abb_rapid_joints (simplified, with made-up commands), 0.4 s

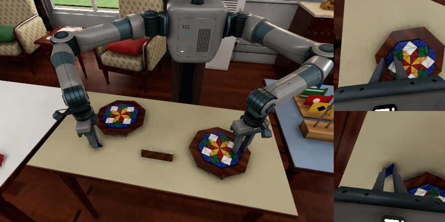R joints 86 63 -95 93 -93 81 -71, 604 -466 24, 0 0 -100, -98 -20 0, 23. L joints 91 32 -100 94 -90 80 78, 640 161 42, 0 0 -100, 27 -96 0, 30. Torso joints 644. Base. Camera 1112 -145 695, -73 0 -68, -1 100 1
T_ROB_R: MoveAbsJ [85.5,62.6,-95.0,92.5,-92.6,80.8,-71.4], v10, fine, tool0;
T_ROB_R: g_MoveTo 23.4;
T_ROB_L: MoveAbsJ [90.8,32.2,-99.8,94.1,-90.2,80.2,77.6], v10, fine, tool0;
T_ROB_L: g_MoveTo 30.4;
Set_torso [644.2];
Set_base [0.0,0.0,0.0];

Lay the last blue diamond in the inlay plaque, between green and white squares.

T_ROB_R: MoveAbsJ [87.4,62.7,-94.1,93.6,-91.7,83.3,-69.7], v40, fine, tool0;
T_ROB_R: g_MoveTo 0.4;
T_ROB_L: MoveAbsJ [92.5,32.6,-98.9,94.6,-88.6,81.9,77.5], v40, fine, tool0;
Set_base [-0.1,0.1,0.0];
